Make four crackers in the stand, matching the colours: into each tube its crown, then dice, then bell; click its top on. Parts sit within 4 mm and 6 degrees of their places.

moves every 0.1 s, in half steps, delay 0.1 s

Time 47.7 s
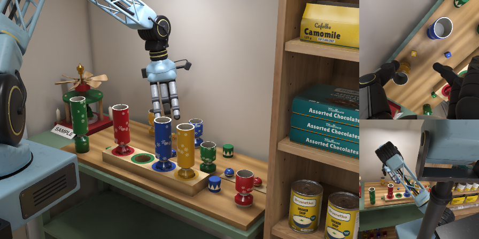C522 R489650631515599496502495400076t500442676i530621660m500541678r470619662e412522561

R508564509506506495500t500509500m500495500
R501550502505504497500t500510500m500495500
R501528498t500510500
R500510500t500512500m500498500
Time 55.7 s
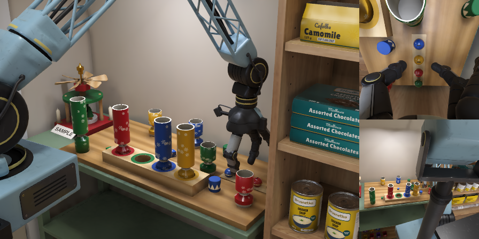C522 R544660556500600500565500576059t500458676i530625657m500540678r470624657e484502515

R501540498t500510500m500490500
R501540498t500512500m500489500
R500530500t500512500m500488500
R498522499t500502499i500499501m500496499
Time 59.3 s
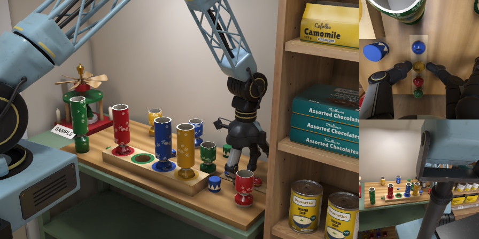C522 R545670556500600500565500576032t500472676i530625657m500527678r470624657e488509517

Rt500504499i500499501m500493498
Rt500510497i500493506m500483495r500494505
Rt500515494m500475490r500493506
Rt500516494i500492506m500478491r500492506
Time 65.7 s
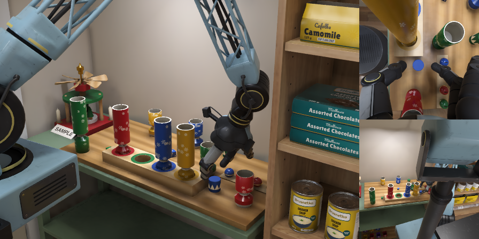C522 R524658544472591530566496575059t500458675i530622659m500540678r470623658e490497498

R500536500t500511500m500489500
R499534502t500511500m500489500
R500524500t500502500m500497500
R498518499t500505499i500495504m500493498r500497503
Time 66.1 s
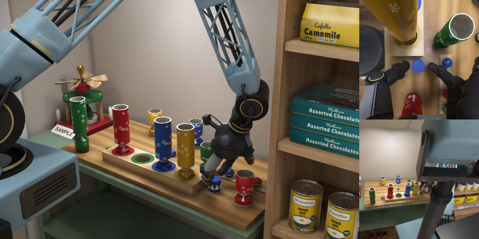C522 R524664545472591530566496575036t500469676i530625657m500528678r470625657e494501499

R500508500t500501500i500501500m500498500r500499500
Rt500504500i500501499m500498500r500500499
R500500500t500500501r500501499
Rt500503500i500497502m500495499r500498502
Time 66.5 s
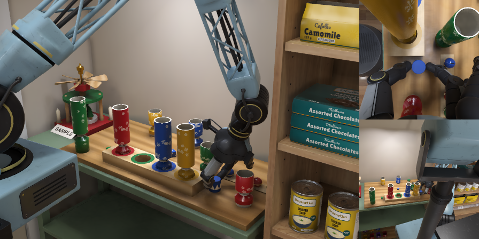C522 R524666545472591530566496575032t500471675i530624657m500526678r470623658e495502499

Rt500505498i500493506m500490497r500495505
Rt500506498i500492506r500493506
R500496500t500508498i500492506m500490497r500492506
R500474500i500492506r500492506
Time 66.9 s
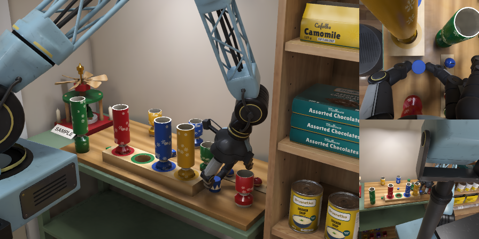C522 R524666545472591530566496575029t500471675i530617663m500524677r470618662e494502499

R498446501500498500500i500492505r500492506
R498414501500494500500i500492505m500490497r500492505
R497392503500492500500i500492505r500492505
R494380505500490500500i500492505r500492505e429432487
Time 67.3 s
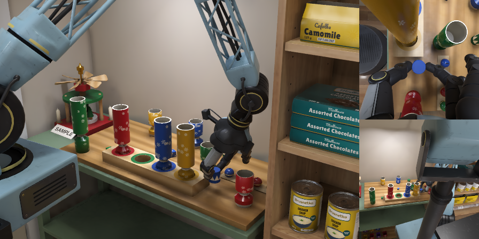C522 R524656545471591530565496576029t500472675i530608669m500524677r470610669e489495498

R489378507500488500500i500492504r500492505
R482380511498488501500i500492504
R475382515498488501500i500493503
R458390523499486502500
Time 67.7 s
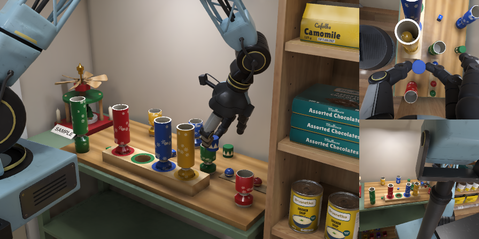C522 R521628546470591527558496581029t500472675i530598674m500524677r470600675e470479493

R440404534500486500500
R420440545499488502500
R405476553499488502500
R396504557499488502500
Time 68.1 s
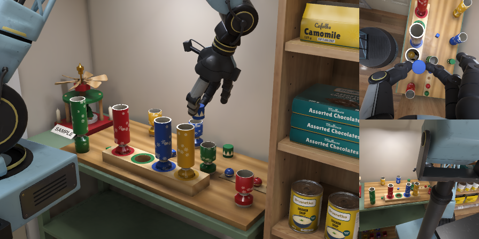C522 R510612552468592524552495586029t500472675i530595676m500524677r470599675e460472490

R401516554500490500500
R422528539500492500500
R451534525
R480526513501498502500
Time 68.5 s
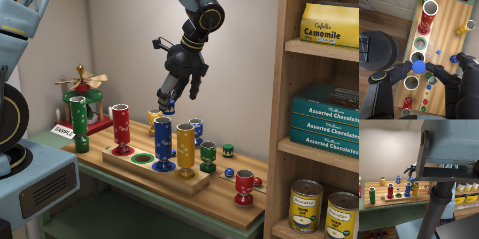C522 R490615563466592521545496589029t500472675i530595676m500524677r470599675e453470493

R494508505
hold
hold
R499510498t500505499m500492498
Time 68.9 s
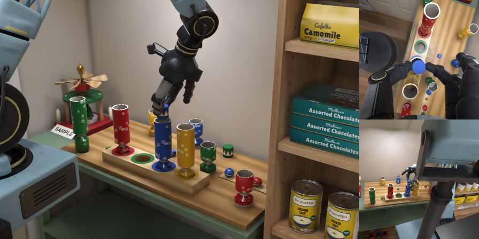C522 R487618564465591521544496590029t500472675i530595676m500524677r470599675e454471495

R499518496t500502500m500497500
R499522496t500499500m500501500
R499520498
R498512499t500499500
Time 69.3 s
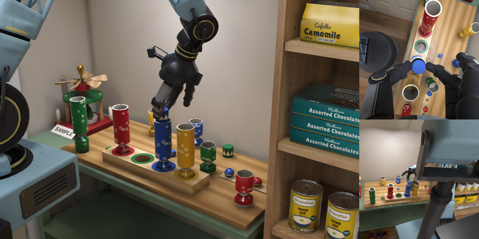C522 R487622564465591522544496590031t500471676i530595676m500525678r470599675e456473496

Rt500499500m500501500
Rt500497500i500502499m500503500r500502499
R500500500t500493500i500511495m500507500r500509494
Rt500494500i500516491r500514491
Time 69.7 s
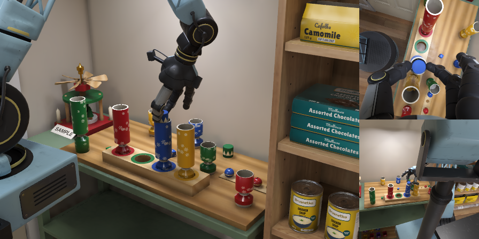C522 R487623564465591522544496590035t500469676i530596675m500527678r470600675e457473497

Rt500497500i500520488r500515490
Rt500499500i500518488r500515489
Ri500513490r500512491
Ri500508494r500508493
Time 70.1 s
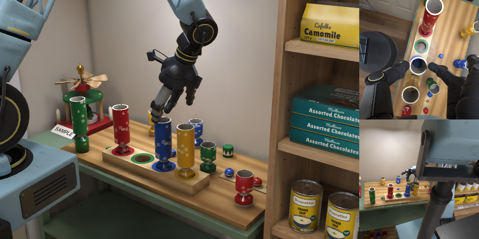C522 R487623564465591522544496589045t500465676i530616664m500533678r470616664e457473497

R501490502499498498500
R503472511499492498500r500501499
R505466533498484493500r500503497
R509482567495472488500r500503497
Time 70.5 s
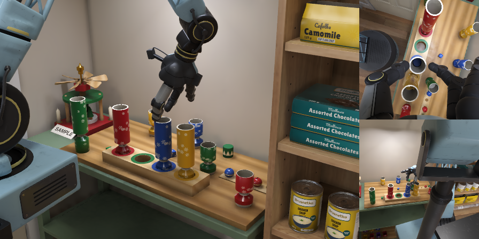C522 R487619565466592520541496591045t500465676i530624657m500533678r470621661e454472497

R511508595492460483500i500500499r500505496
R512530608493454481500e502552592
R512550601496450480500i500502498r500505496
R508570586499448477500i500505496r500504497
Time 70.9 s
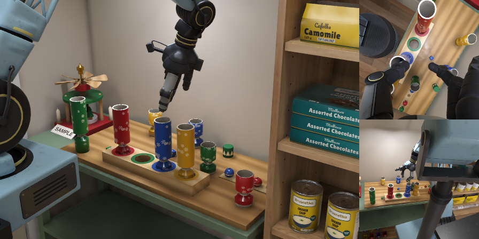C522 R490622584473596507514497599045t500465676i530620661m500533678r470622659e455481514

R507588569501448475500r500502498
R504600551503448476500i500503497
R501608534505450476500
R500610521506454479500r500502498
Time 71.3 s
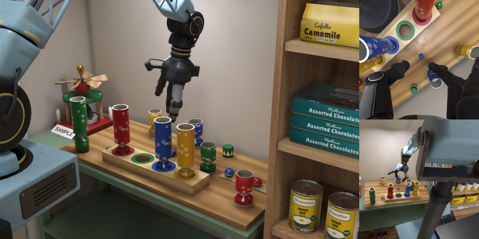C522 R492637596485599499481498598045t500465676i530625657m500533678r470624658e456491526

R499600510507462483500
R501578502508472488500
R501552498505482491500
R499524498
